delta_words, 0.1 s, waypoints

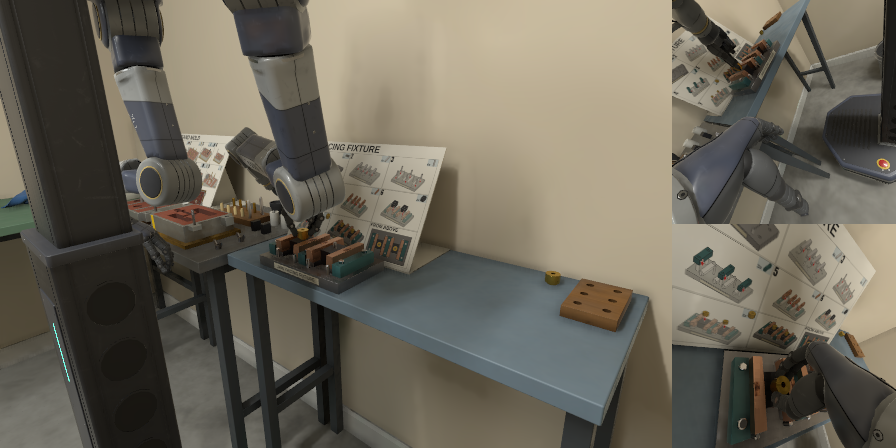R -93 301 931, 0 100 -1, 97 0 24, 20, tips 15 29 124, 23 63 125, 6 64 125, -10 43 56, -22 42 51. L -479 366 888, 0 100 0, -100 0 -1, 96, tips 15 12 123, 21 -106 124, 4 -106 125, -13 -107 122, -28 -104 102. Base. Camera 1203, -1 30 96, 100 4 0

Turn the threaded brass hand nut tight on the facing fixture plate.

R up 1 ccw 1 close 15t501507498i500497499m500495498r499500500l501499501 L right 0 tipaway 0 B500500500
